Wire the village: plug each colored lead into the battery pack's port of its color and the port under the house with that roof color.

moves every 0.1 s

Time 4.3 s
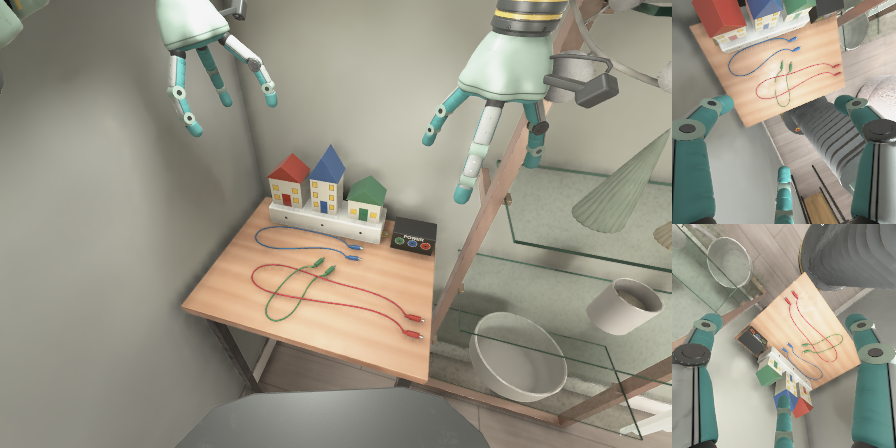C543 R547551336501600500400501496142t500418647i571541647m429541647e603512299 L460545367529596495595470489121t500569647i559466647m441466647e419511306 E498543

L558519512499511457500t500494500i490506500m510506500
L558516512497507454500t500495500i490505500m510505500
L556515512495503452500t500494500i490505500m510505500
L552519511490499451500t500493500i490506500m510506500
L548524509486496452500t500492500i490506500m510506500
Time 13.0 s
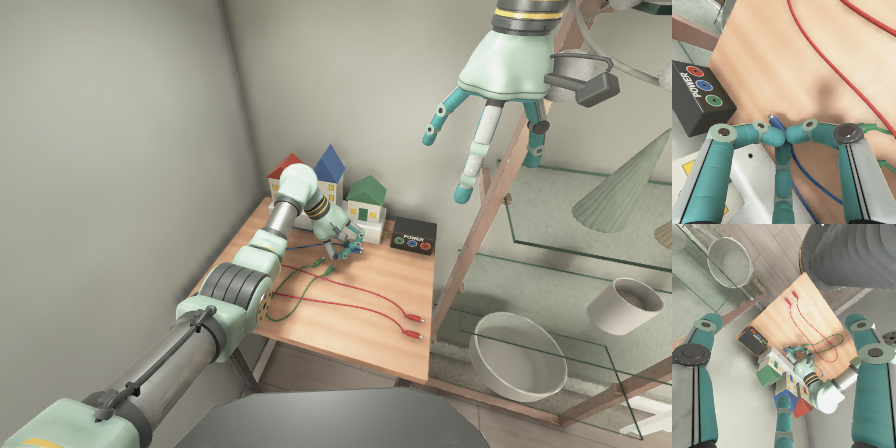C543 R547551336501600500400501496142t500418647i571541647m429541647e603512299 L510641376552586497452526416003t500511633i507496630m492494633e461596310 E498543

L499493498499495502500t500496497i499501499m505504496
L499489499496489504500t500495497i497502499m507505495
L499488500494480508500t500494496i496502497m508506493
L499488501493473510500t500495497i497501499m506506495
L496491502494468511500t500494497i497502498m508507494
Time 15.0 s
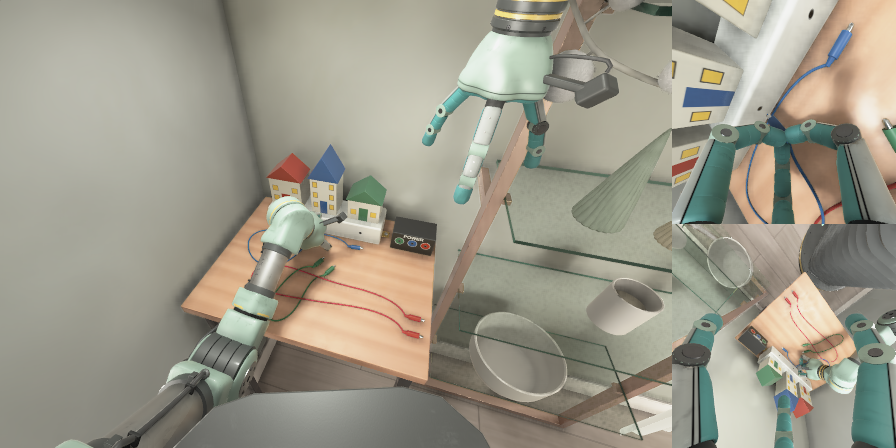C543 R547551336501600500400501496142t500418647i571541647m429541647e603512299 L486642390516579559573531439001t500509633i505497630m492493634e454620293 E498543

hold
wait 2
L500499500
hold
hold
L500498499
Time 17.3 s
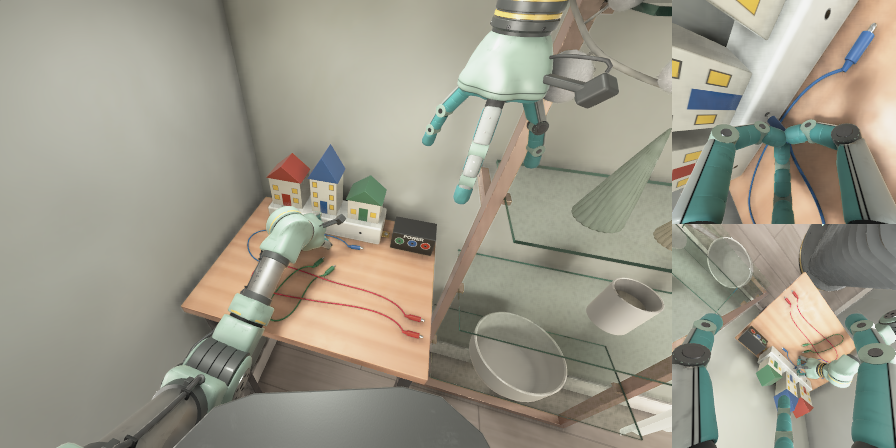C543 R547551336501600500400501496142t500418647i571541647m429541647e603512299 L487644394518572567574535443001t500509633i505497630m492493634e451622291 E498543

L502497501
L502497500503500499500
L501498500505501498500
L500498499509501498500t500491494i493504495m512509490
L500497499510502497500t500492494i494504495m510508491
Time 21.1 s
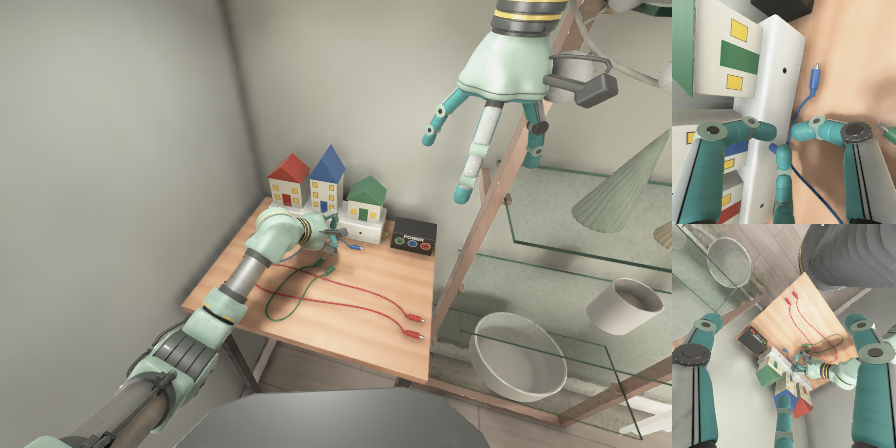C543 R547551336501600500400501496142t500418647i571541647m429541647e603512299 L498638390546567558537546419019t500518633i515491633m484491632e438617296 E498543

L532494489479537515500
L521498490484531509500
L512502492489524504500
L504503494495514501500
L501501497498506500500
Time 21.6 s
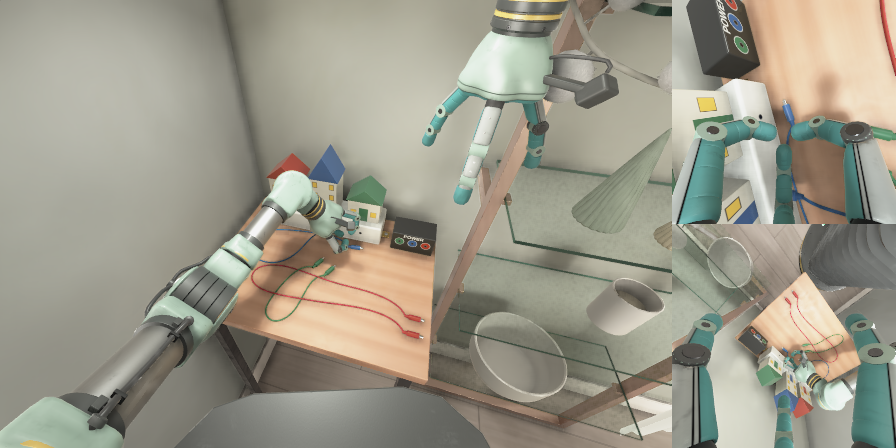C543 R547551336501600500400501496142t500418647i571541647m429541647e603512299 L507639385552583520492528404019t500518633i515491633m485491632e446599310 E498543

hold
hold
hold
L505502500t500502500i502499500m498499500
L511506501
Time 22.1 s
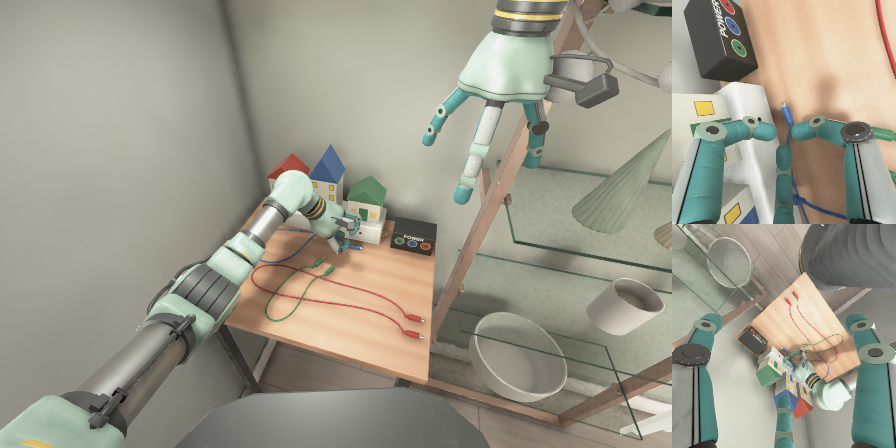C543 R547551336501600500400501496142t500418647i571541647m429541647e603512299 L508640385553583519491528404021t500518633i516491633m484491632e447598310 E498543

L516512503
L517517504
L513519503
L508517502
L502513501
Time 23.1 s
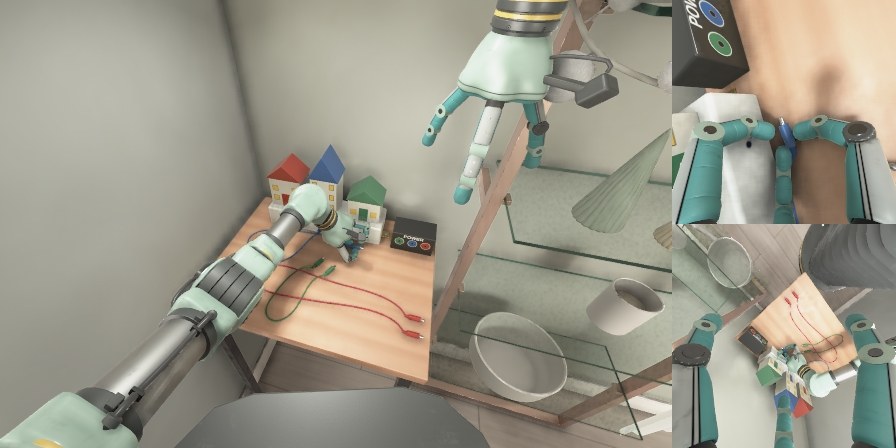C543 R547551336501600500400501496142t500418647i571541647m429541647e603512299 L514651388553583519490528405023t500520633i517490633m483489632e457595311 E498543

L496500489499502502500m500501501
L495499487499503503500
L494499486498504503500
L495499486499504503500
L497499490499503502500m499502500
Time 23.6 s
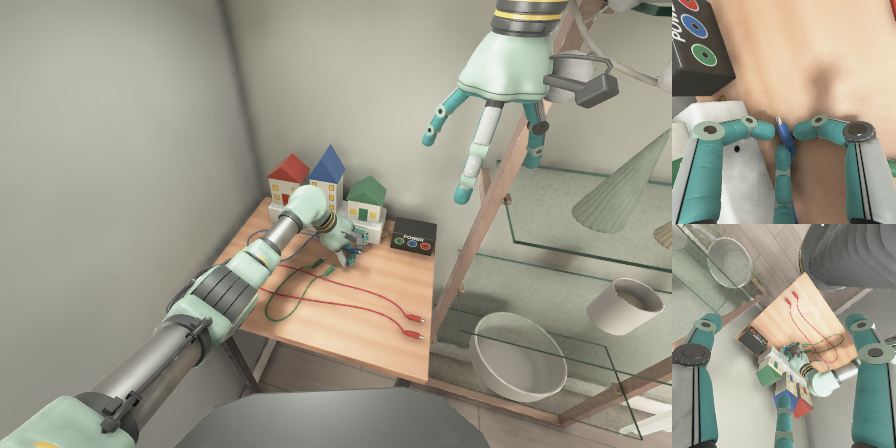C543 R547551336501600500400501496142t500418647i571541647m429541647e603512299 L513651383550585516485526405023t500520633i517490633m484489633e454598309 E498543

hold
Lm498502500
Lm498502500
hold
Lm498502500
L498499497500501500500m499501500
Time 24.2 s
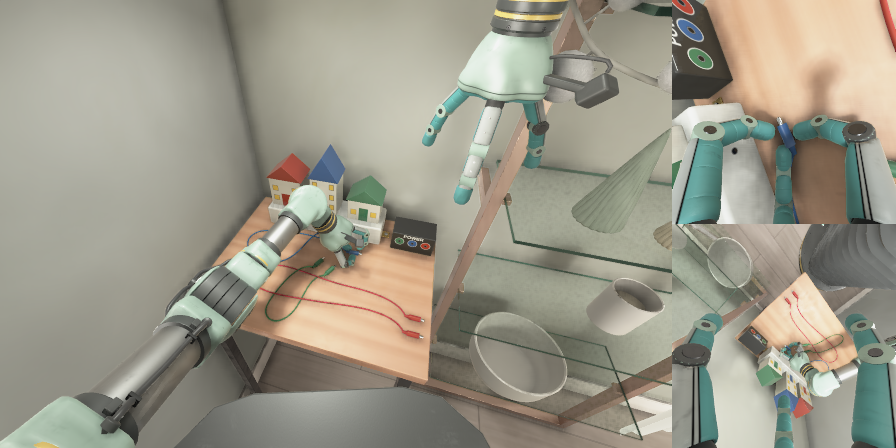C543 R547551336501600500400501496142t500418647i571541647m429541647e603512299 L513651382549586515483526405023t500520633i517490633m484490632e454599309 E498543

L496499495500506500500t500498499i497502498m502502499
L494500492500512500500t500495497i493504496m506504496
L492500489500518499500t500493496i490506494m509506494
L492500487500521499500t500494497
L492499485500523499500t500502502i504498503m496499503
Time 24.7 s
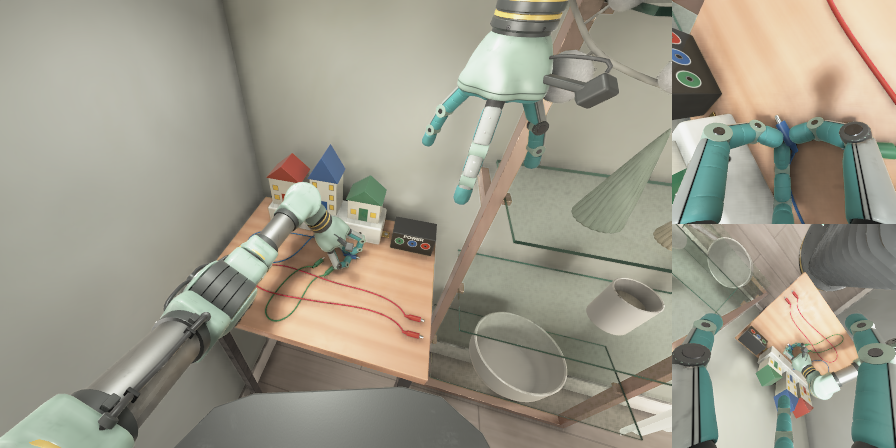C543 R547551336501600500400501496142t500418647i571541647m429541647e603512299 L510651379552586504463526411009t500515630i508495627m490491629e454596310 E498543

L492499486500522500500t500503503i508496506m494500504
L494499489500515500500i509495507m493500504
Li504498502m494501503
Lt500502502i500499500
Li499500499
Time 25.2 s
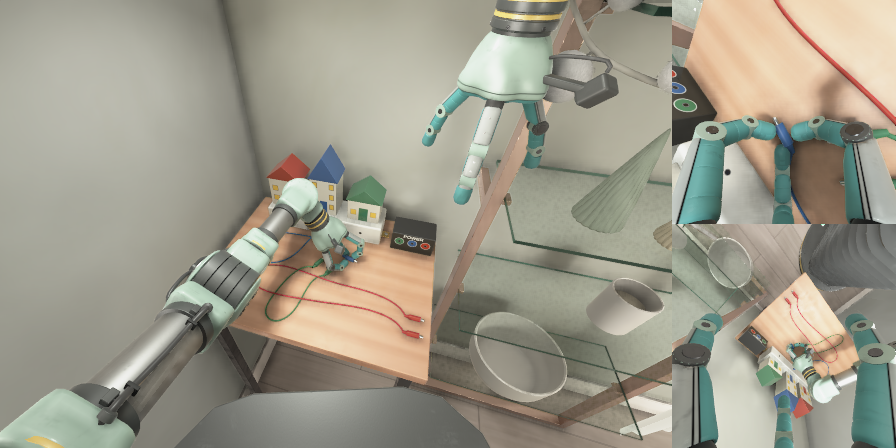C543 R547551336501600500400501496142t500418647i571541647m429541647e603512299 L509651376552586495449526418020t500517633i516491633m485489633e456592312 E498543

Lm496503502
Lt500502501
L498501496m496503502
L500501495499494500500m496504501
L503501492499488500500
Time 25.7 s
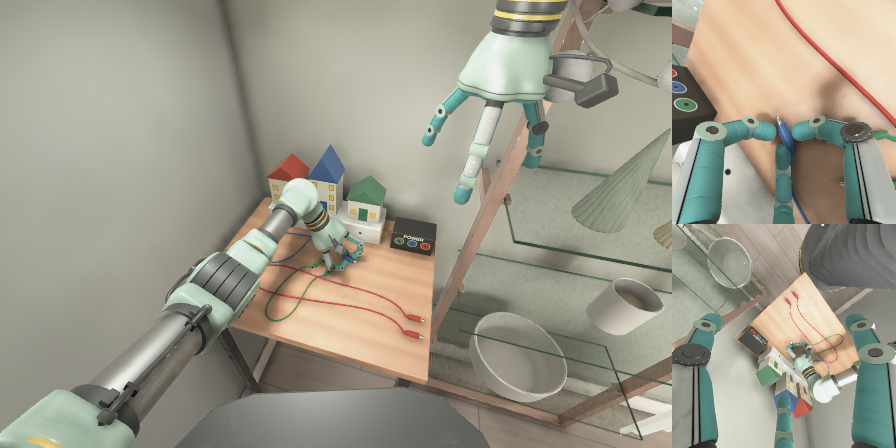C543 R547551336501600500400501496142t500418647i571541647m429541647e603512299 L509651376552586497451526417021t500518633i516491633m484490634e456593312 E498543

L506501490499481500500
L509501487500478500500m498504500
L510502487500477500500
L509501488499479499500m499504500
L506501492499485499500t500500499
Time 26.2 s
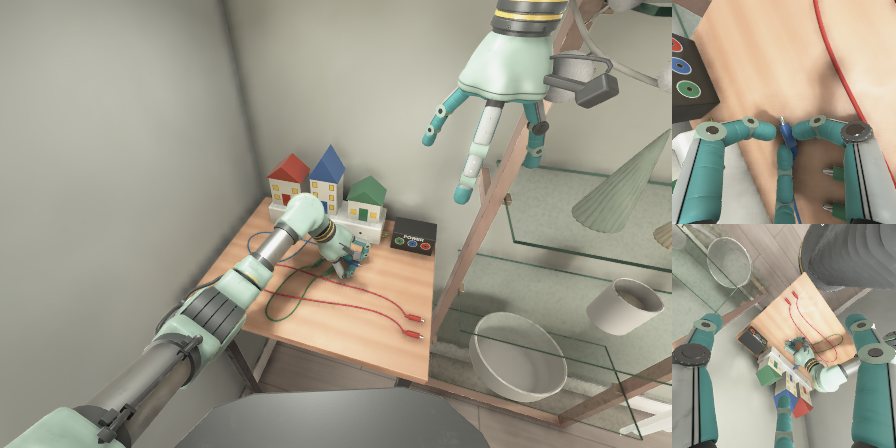C543 R547551336501600500400501496142t500418647i571541647m429541647e603512299 L513651373550586512478526406021t500519633i516491633m483492633e449606305 E498543

Lm500503500
Lt500499499
hold
L501501498m500502500
hold
L500498498500502499500m501502500
L499495498500505499500
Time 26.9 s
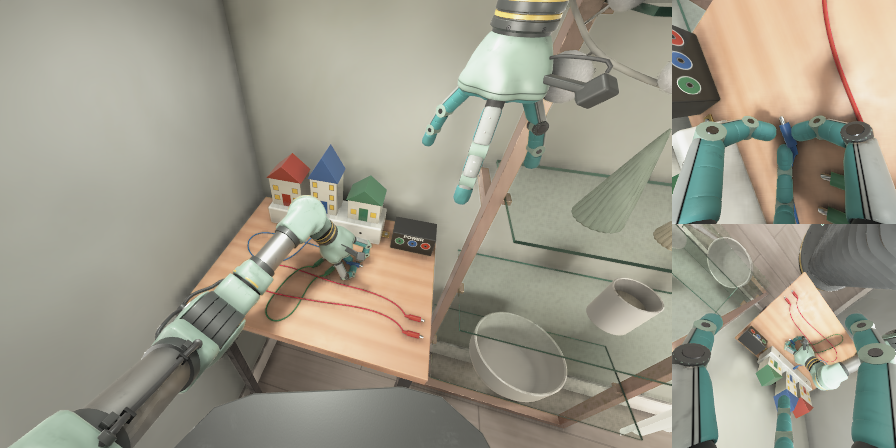C543 R547551336501600500400501496142t500418647i571541647m429541647e603512299 L513651373549586514481526405020t500518632i516491633m484492633e448608304 E498543

L497494499499512499500
L495494499499519500500
L494496499500525500500
L494498499500527500500m500498500
L495500499500524500500
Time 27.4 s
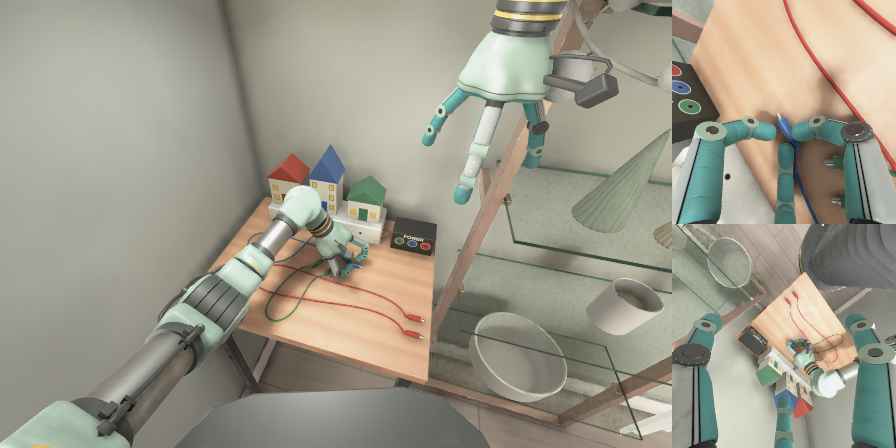C543 R547551336501600500400501496142t500418647i571541647m429541647e603512299 L511650372551586499456526414019t500518632i516491633m485493633e451601308 E498543

L496500498500520500500
hold
L499498497500506500500
hold
hold
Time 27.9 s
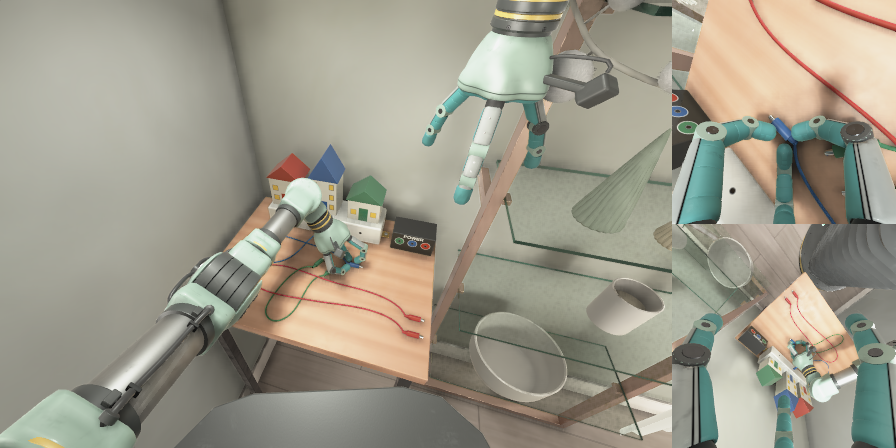C543 R547551336501600500400501496142t500418647i571541647m429541647e603512299 L511651372550586489441525424020t500518632i516491633m485492633e457593312 E498543

hold
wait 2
L498498497
L497498496
hold
hold
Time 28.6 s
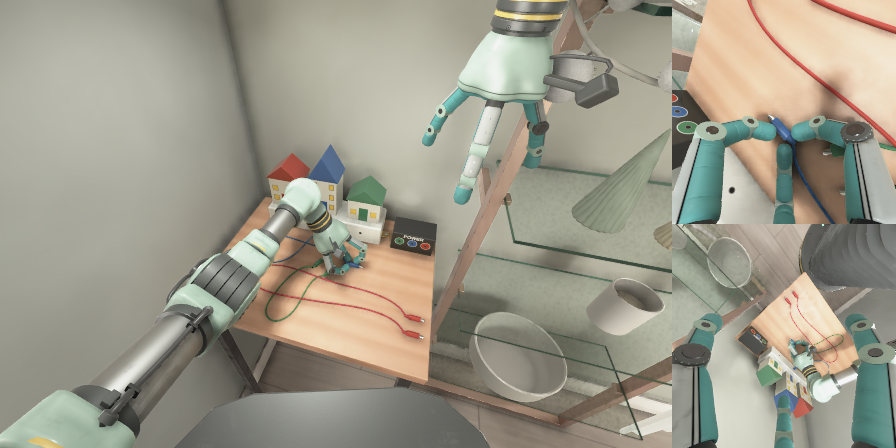C543 R547551336501600500400501496142t500418647i571541647m429541647e603512299 L510650372550586489441525424020t500518632i516491633m485492633e456594312 E498543

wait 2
L500500497501502500500
L500502496501503500500
L500503496500503500500
L499503497
hold
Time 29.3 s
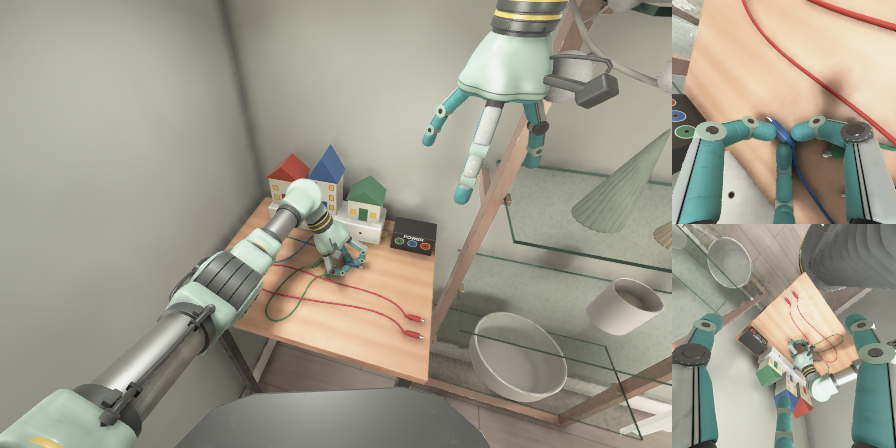C543 R547551336501600500400501496142t500418647i571541647m429541647e603512299 L510651372550586488438525425019t500517632i516491633m485492632e457592312 E498543

hold
Lt500496501i496502500m503502501
Li496503500
Lt500496501i496503500m504502501
Lt500496500i500501500m504503500
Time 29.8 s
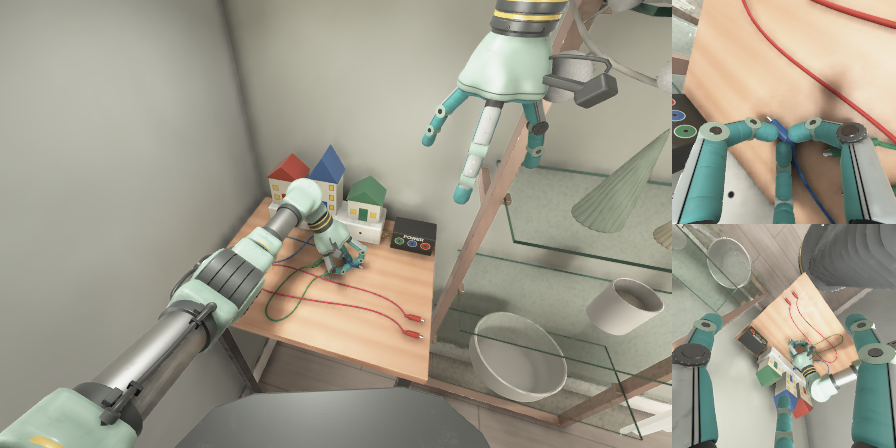C543 R547551336501600500400501496142t500418647i571541647m429541647e603512300 L510651372550586488438525426012t500514633i513492632m488493633e458592313 E498543

Lt500495500i501500500m505503500
Lt500500499i499500500m501501499
Lt500498498i495502498m503503497
Lt500497497i493504497m505504495
Lm505504496
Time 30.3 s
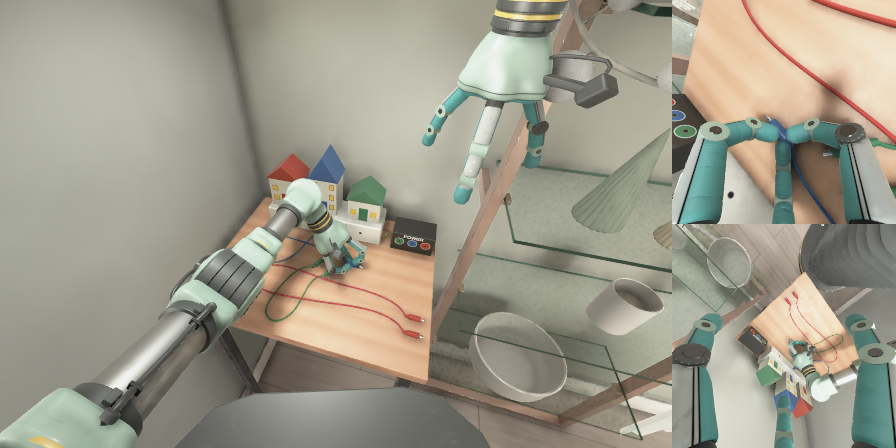C543 R547551336501600500400501496142t500418647i571541647m429541647e603512299 L510652372550586488438526426010t500512632i512493631m490493633e458592312 E498543

L499499496
L499497496
L499493496i498501501
L499489496
L499483497
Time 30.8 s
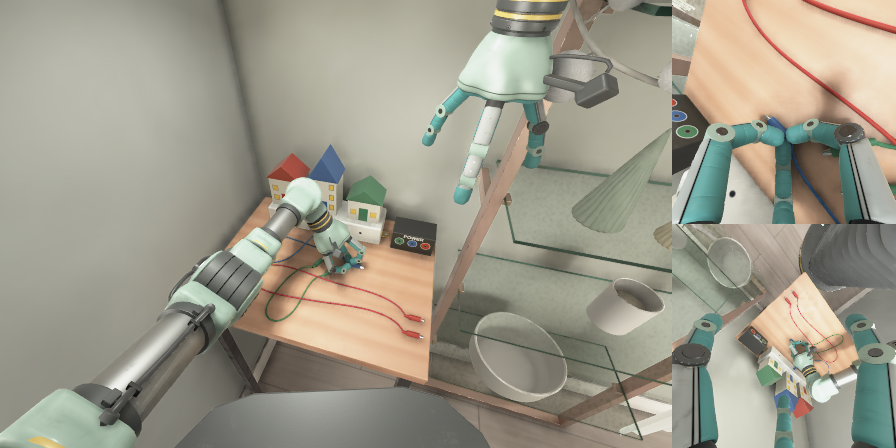C543 R547551336501600500400501496142t500418647i571541647m429541647e603512299 L510650371550586488438525426005t500511632i508496630m491494632e457593312 E498543

L499479497i499500500
L499477498
L499477498
L500483498
hold
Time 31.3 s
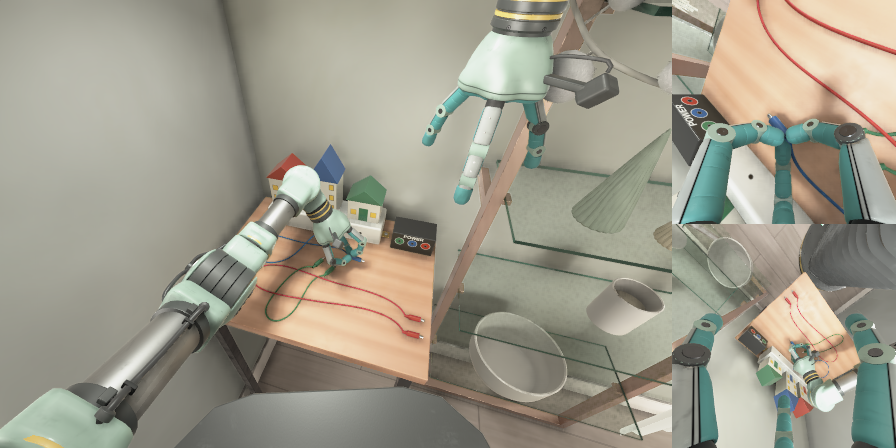C543 R547551336501600500400501496142t500418647i571541647m429541647e603512299 L510642371550586488438525425004t500511632i508495630m492494632e454592312 E498543

hold
hold
hold
hold
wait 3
Lt500495497i497502498m506505495
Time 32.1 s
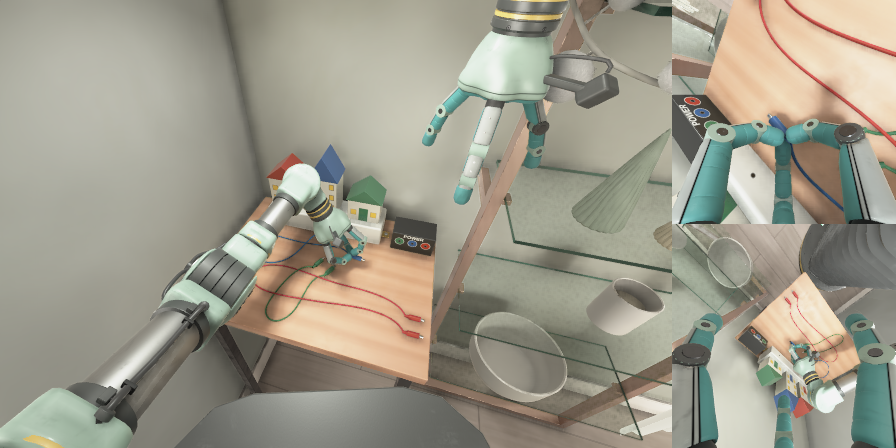C543 R547551336501600500400501496142t500418647i571541647m429541647e603512299 L510642371550586488438525426004t500511632i508495630m492494632e454592313 E498543

Li496502497m508506494e496493503
Lt500494496e493490505
Lt500494497i497502499
Lt500496498i499501500m506505496e493489505
L500496498500498500500t500494497i497501499m508506494
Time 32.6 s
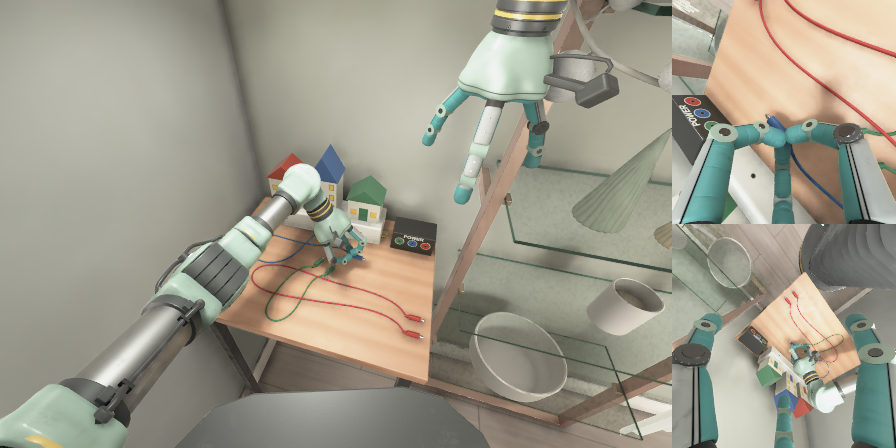C543 R547551336501600500400501496142t500418647i571541647m429541647e603512299 L511641371550586488438525426002t500510632i506497629m492493633e452590314 E498543

L503492498498493502500i497502498m508507494
L509488498496486505500
L517487498494478509500t500494496i496502498
L525489498494472511500e517486504
L531491498494467511500e523486504
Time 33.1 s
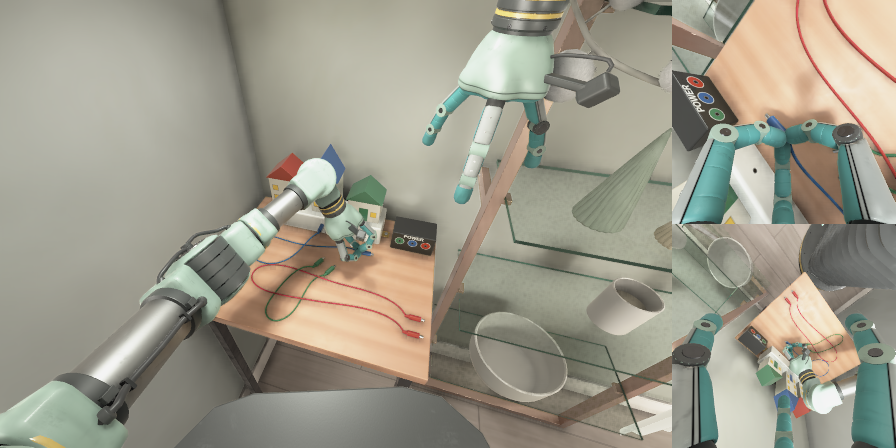C543 R547551335501600500400501496142t500418647i571541647m429541647e603512299 L517638371543590494459514410001t500510632i506497629m492494633e452587315 E498543

L534492498496465510500
L535494496498465509500
L535495494502465507500
L533496491505464505500
L531498489508464502500
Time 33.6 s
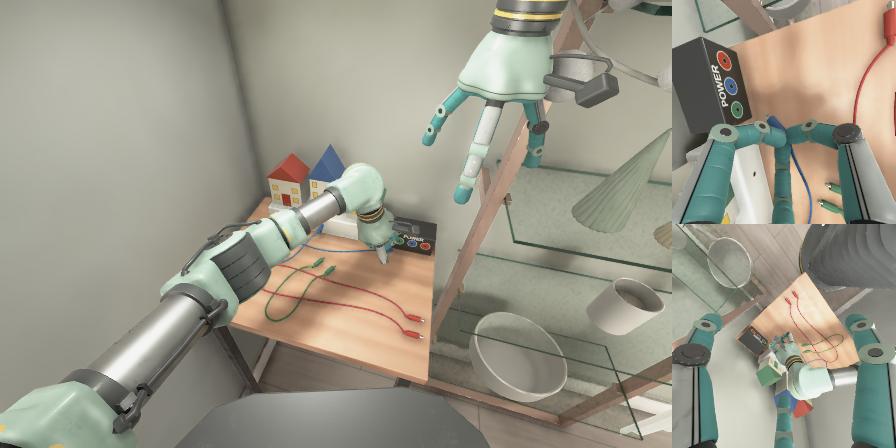C543 R547551336501600500400501496142t500418647i571541647m429541647e603512299 L531637370530594515509512401001t500510632i506497629m492494633e461584315 E498543

L528499488510465499500
L525501489513466496500
L523503491514467494500
L523506493516468492500
L522508496516469490500
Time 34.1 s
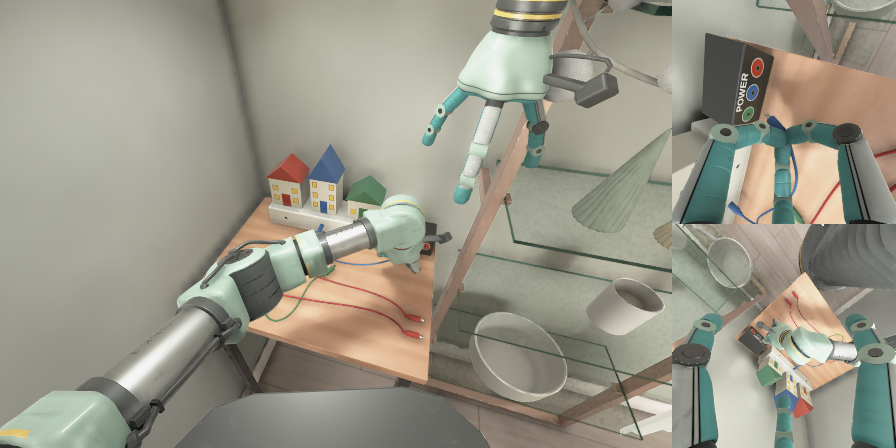C543 R547551336501600500400501496142t500418647i571541647m429541647e603512299 L542638368521587545556528422001t500510632i506497629m492494633e466589312 E498543

L522510500515473490500
L519511508511482492500
L514509512506491496500
L507506509t500493496m509507493
hold
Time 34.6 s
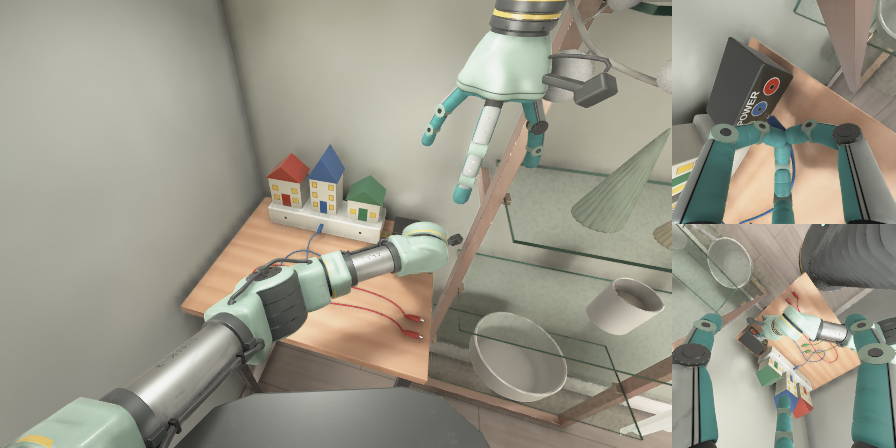C543 R546551336501600500400501496142t500418647i571541647m429541647e602512299 L549642372516579559573531439001t500510632i506497629m493494633e475594307 E498543

hold
L498498499
hold
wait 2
L499499500
hold
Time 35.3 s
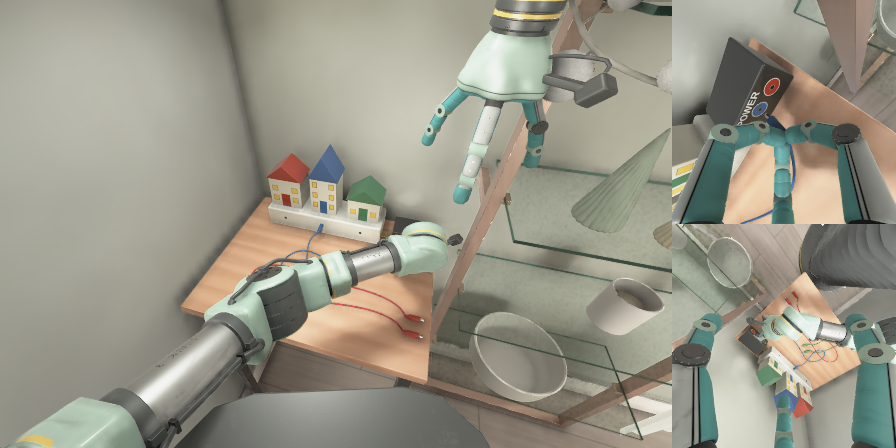C543 R546551336501600500400501496142t500418647i571541647m429541647e602512299 L549643372517579559573531439001t500509633i506497630m493493633e475594307 E498543

hold
hold
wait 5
L500498502501498500500t500493495i495503497m510508492
L501499506503497499500
L501500507t500492495m510508491
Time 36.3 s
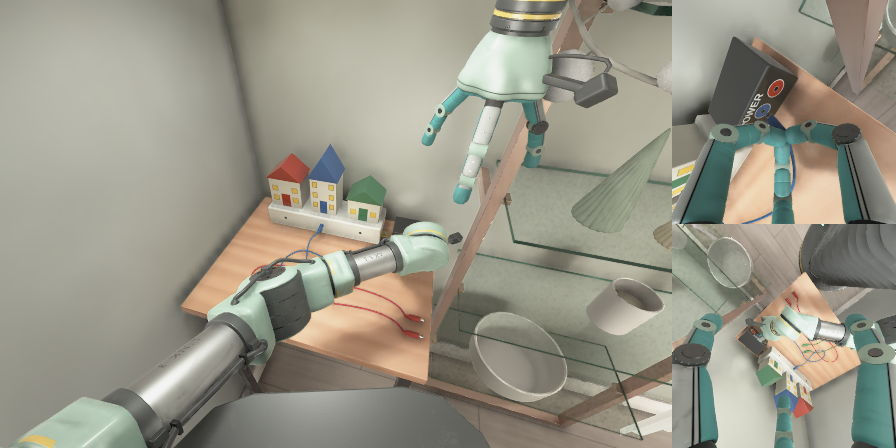C543 R546551336501600500400501496142t500418647i571541647m429541647e602512299 L549643374515578561574532441001t500509633i506497630m493493634e477593306 E498543

L500501505i494503496
L498502503
L498502503
L498501502
L499500502
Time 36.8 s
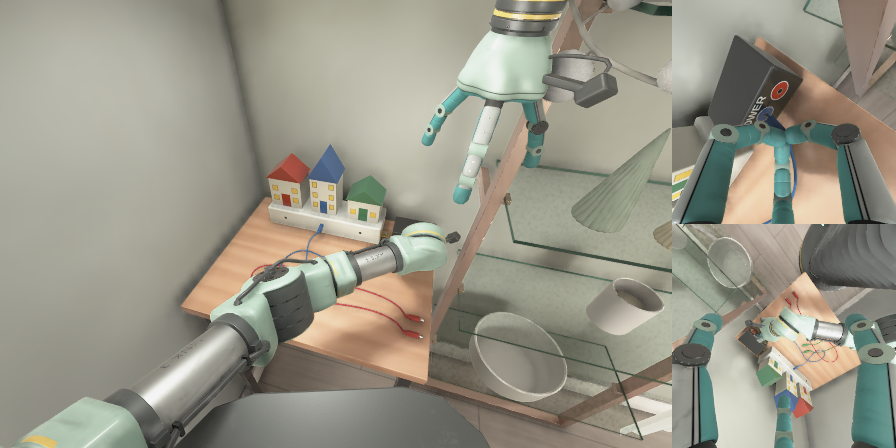C543 R546551336501600500400501496142t500418647i571541647m429541647e602512299 L549644376516577562575532441001t500509633i505497630m493493634e478593306 E498543

L499498502
L500497502501500500500m511509490
L500497502504500499500t500491493i493504494m512510489
L499497501508501498500t500490493i491505494m514510488
L498498501512502497500t500489492i491505493m514511487e488508501
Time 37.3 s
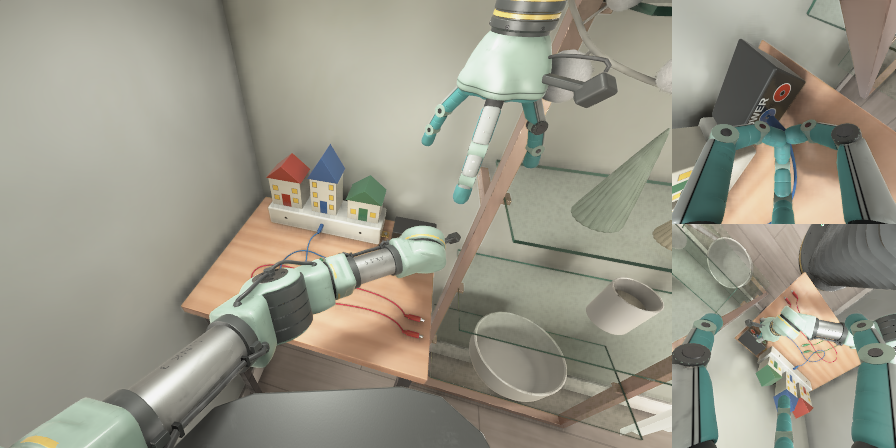C543 R547551336501600500400501496142t500418647i571541647m429541647e602512300 L549644377517574566575534443001t500509633i505497630m493494634e478594306 E498543

L498498500515502496500
L499498501516502495500
L499498503516502495500
L500497505511502497500
L500496508
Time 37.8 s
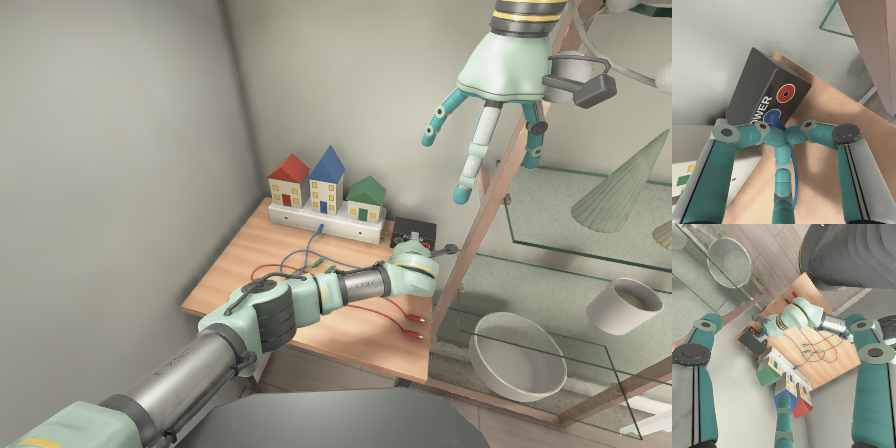C543 R547551336501600500400501496142t500418647i571541647m429541647e603512300 L550644377523559578575540448001t500510633i505497630m492494634e472599305 E498543

L501495510
L500495512
L500495511
L499496510
L499497506
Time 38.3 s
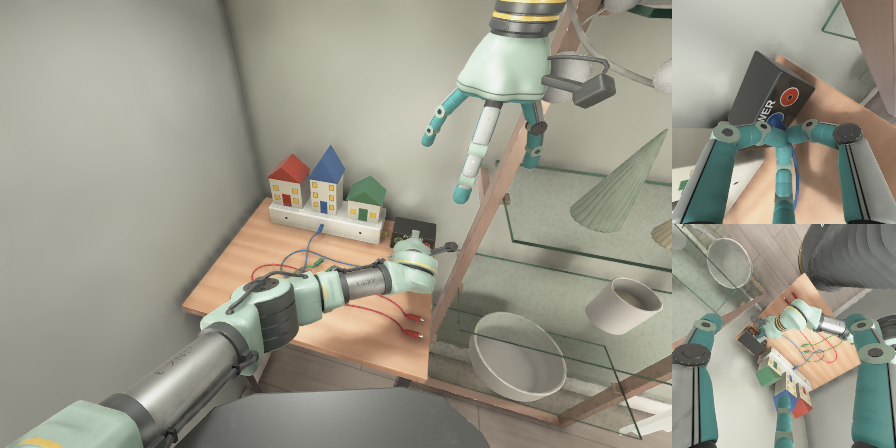C542 R547551336501600500400501495142t500418647i571541647m429541647e603512301 L550644379523559578575540447001t500511633i505498629m491495633e473599306 E498543

L499498502
L500498499
L500498497
L500498496
hold
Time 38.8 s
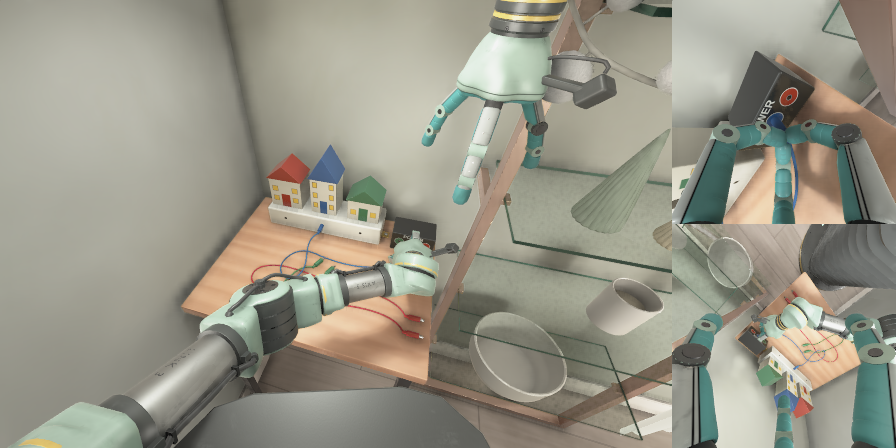C543 R547551336501600500400501496142t500418647i571541647m429541647e603512300 L550643378523558578575541448001t500510633i505497630m492494634e472600305 E498543

Lt500490493i493504494m514509489
L499498498t500492494i495503496m512508491
Le500497502
hold
hold
hold
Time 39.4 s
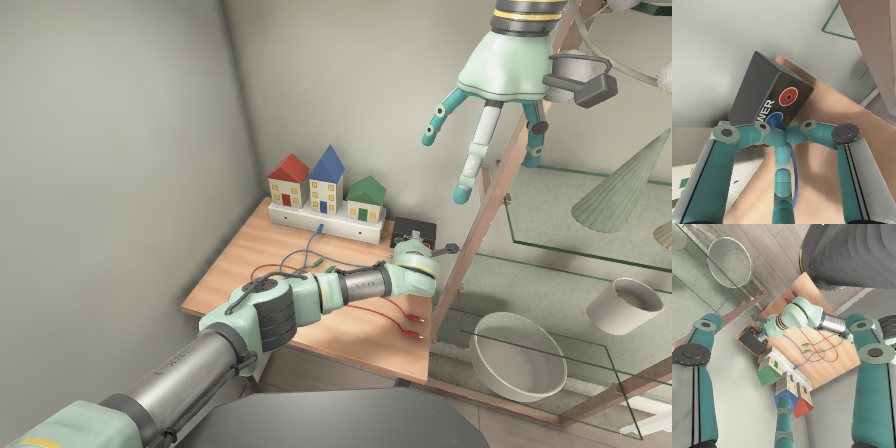C543 R547551336501600500400501496142t500418647i571541647m429541647e603512299 L550643378523558578575541448001t500509633i505497630m492494634e472599305 E498543

hold
Lt500495496i498501498m508506493
Lt500501498i504498500m500502496
Lt500505499i508496502m495499498
Lt500506500i507495503
Lm494499500
L499499498
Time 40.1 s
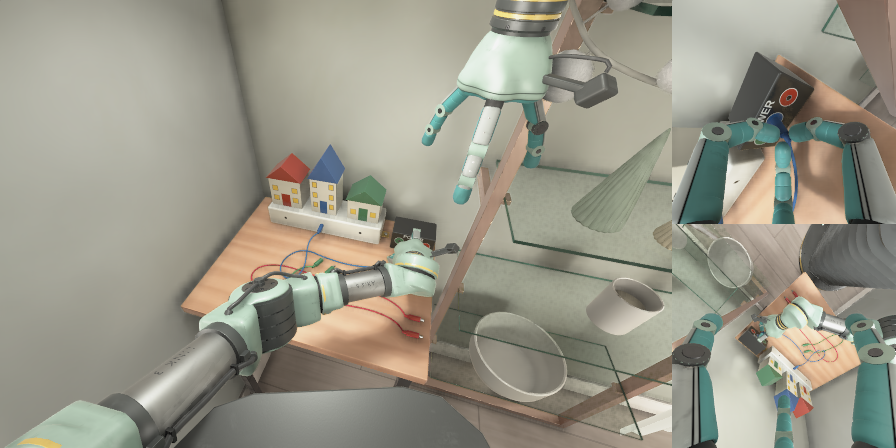C543 R547551336501600500400501496142t500418647i571541647m429541647e603512299 L550643377523558578575541448014t500516633i512492633m488492632e472599305 E498543

Lm496500501
L499499498t500502500i503499500m494499501
L498496496m494499501
L497493494m494499501
L492488491
L485483488499500501500e483511499
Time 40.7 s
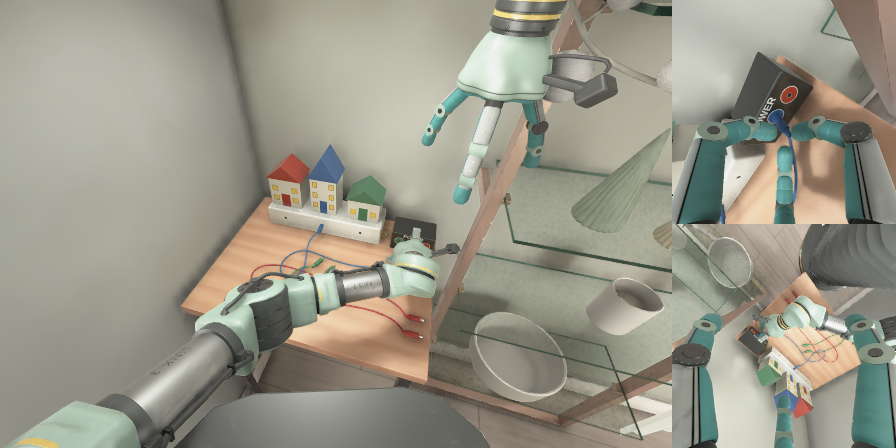C543 R546551336501600500400501496142t500418647i571541647m429541647e602512299 L549641375523558578575541448021t500517633i515491633m481491633e470600305 E498543

L470481484496498505500m502501500e476512500
L457481481491497510500m503501500e473509501
L446485481486497512500m503501500e468502505
L441488482483500512500e464499507
L439492484480505511500m501500500e456495509
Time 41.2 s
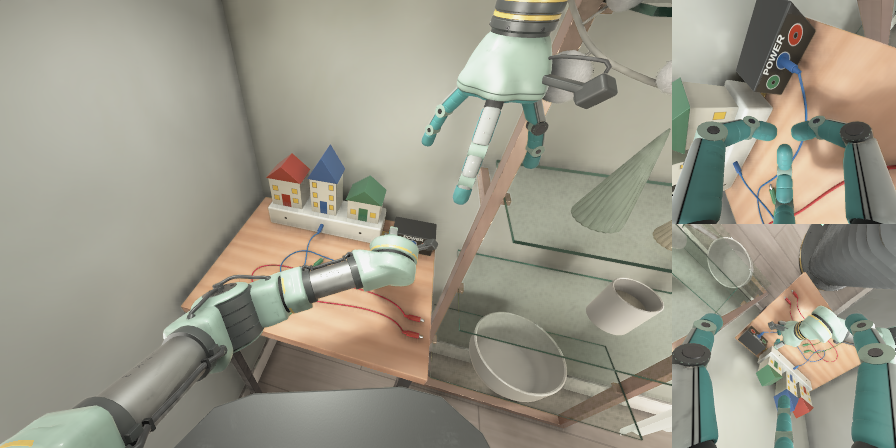C543 R547551336501600500400501496142t500418647i571541647m429541647e603512299 L529636368513573568570542442019t500518633i515491633m484492633e457603306 E498543

L438494486478510508500e449491510
L437496488478515505500
L436499489480518501500
L436502490486521498500
L438505491492521496500
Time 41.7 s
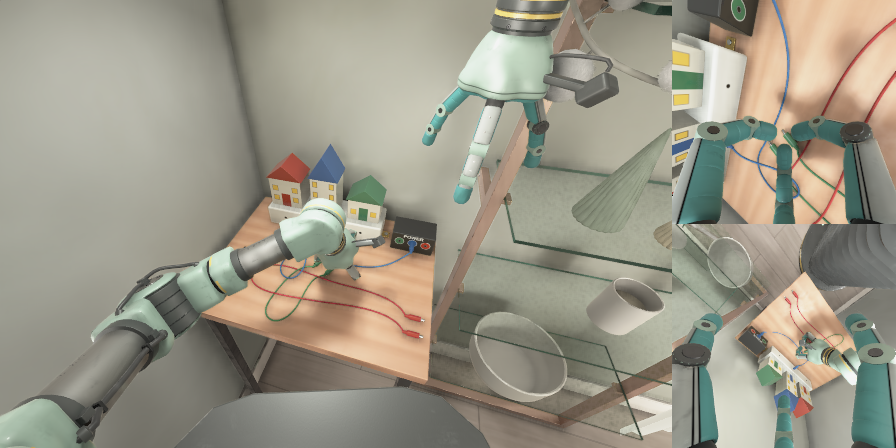C543 R547551336501600500400501496142t500418647i571541647m429541647e603512299 L502636362523588541551525418019t500518633i515491633m484491633e431600308 E498543

L448510491499518495500
L461512493504514495500
L478510495505509497500
L490504498503504499500
hold
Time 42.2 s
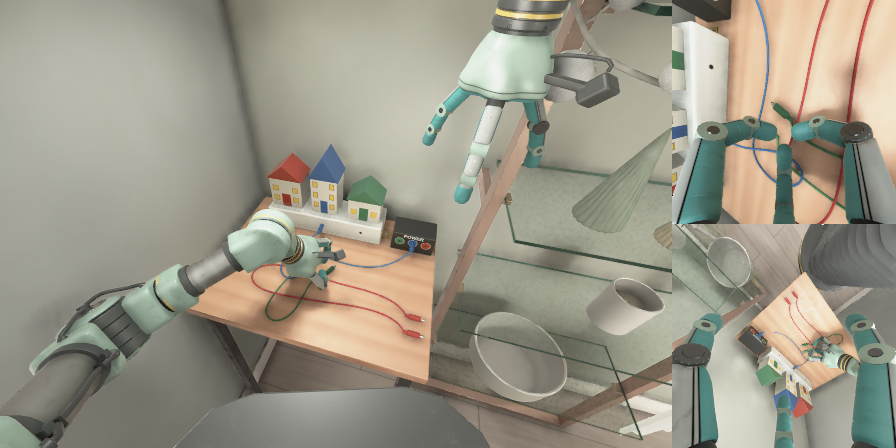C543 R547551336500600500400500496142t500418647i571541647m429541647e603512299 L490639360534586539538526411019t500518633i515491633m484491633e413604299 E498543

hold
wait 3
L500499499
L501500499
hold
hold
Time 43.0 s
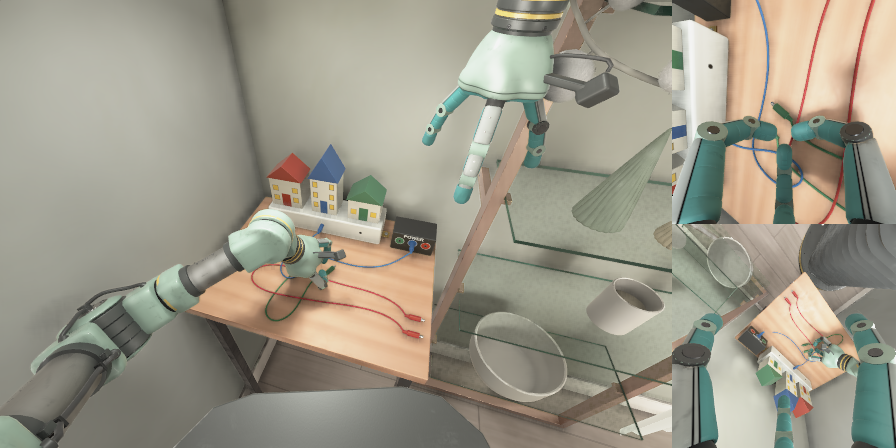C543 R547551336501600500400501496142t500418647i571541647m429541647e603512299 L490640360533586539538526411019t500518633i515491633m484491633e413604299 E498543

hold
L503503503
L507508508500501500500
L510514511
L511518512500502500500
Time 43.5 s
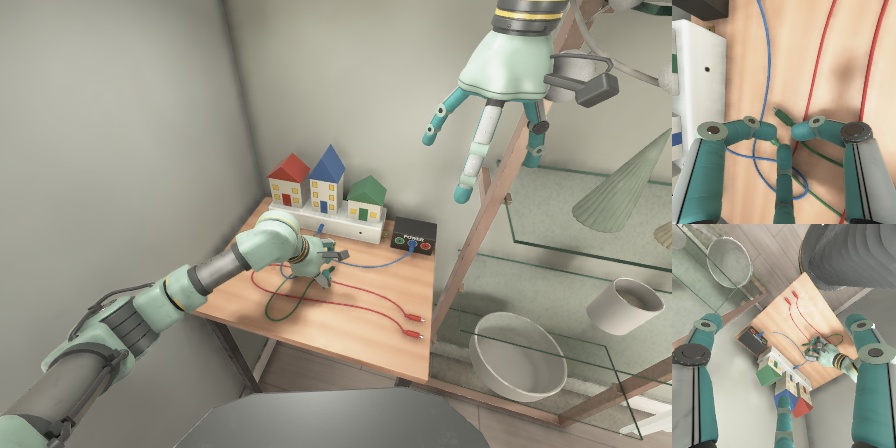C543 R547551336501600500400501496142t500418647i571541647m429541647e603512299 L493643363534586539537526411019t500518633i515491633m484491633e416605300 E498543

L508519509
L505518505
L502514501
L500511499
L500508499
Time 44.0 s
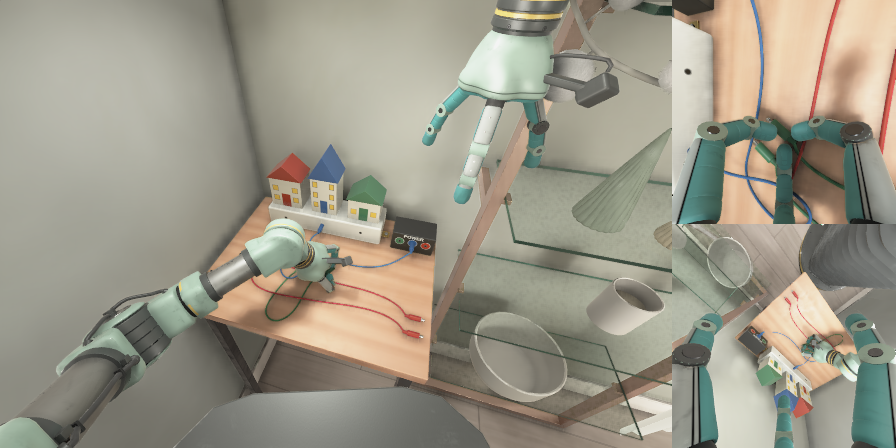C543 R547551336501600500400501496142t500418647i571541647m429541647e603512299 L494651365534586538536526410019t500517633i515491633m484491633e420608299 E498543

L500506499
hold
hold
L499503499500501500500t500497501i496502500m503502500
Lt500496501m504503500
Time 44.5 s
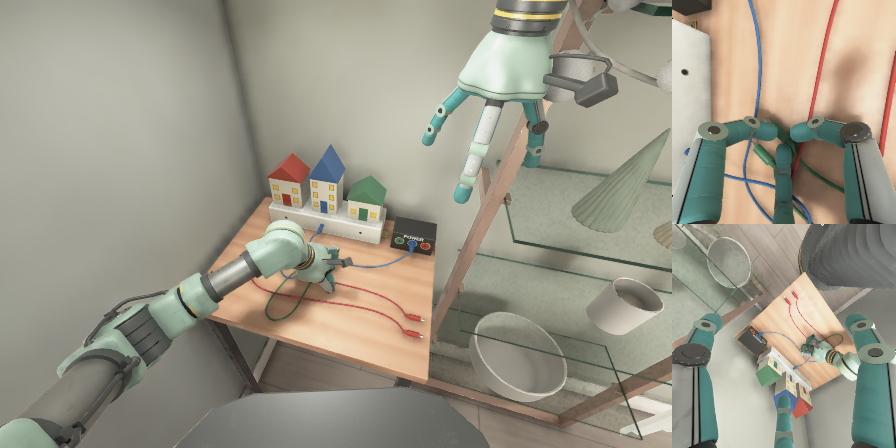C543 R547551336501600500400501496142t500418647i571541647m429541647e603512300 L495651365535586538536526410016t500515632i514492633m486491632e420609299 E498543

L499503500i495503500
Lt500496500i500500499m504503500
Lt500496500i500499500m500500499
Lt500501500i499500500m501500500
Lt500499499i496502499m503502498
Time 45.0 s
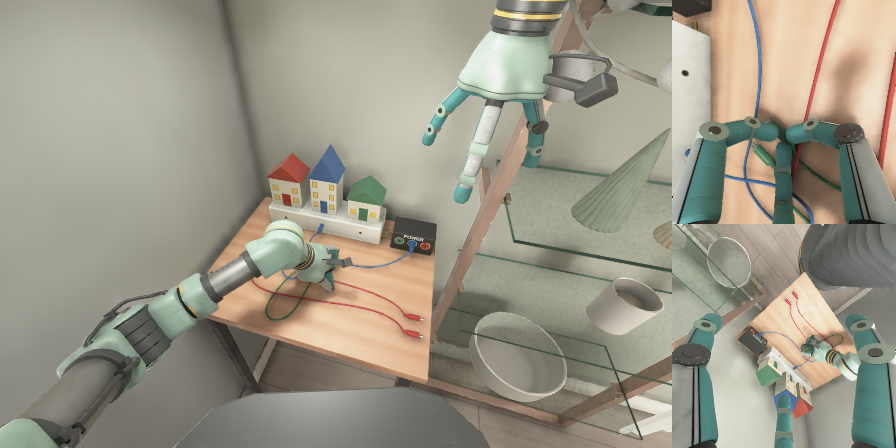C543 R547551336501600500400501496142t500418647i571541647m429541647e603512300 L495651366535586538536526410012t500512632i514492632m488493633e420609299 E498543

Lt500498498i494504497m505504497
Li494503497
L499500499
L499498499
L499494499i498501500
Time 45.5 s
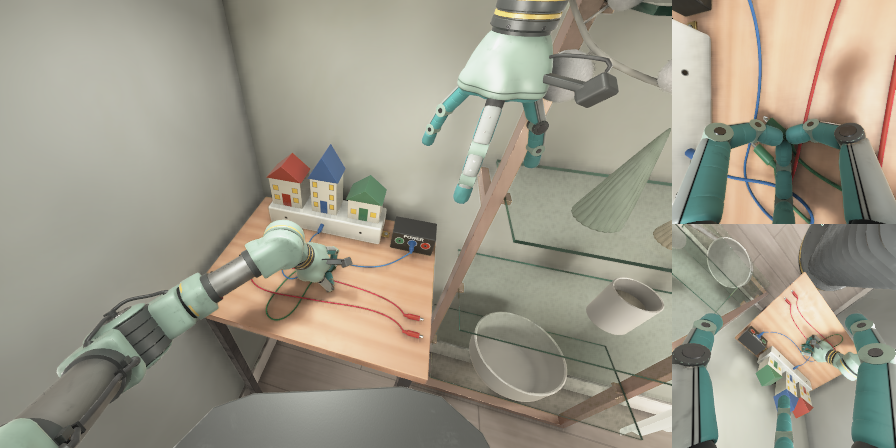C543 R547551336501600500400501496142t500418647i571541647m429541647e603512300 L495651365535586538536526410006t500511632i509495629m491494632e420609299 E498543

L499490499m504502498
L500484499t500497498i498501500m504503497
L500479499t500497499i499500501m503502498
L500477499
L499478499
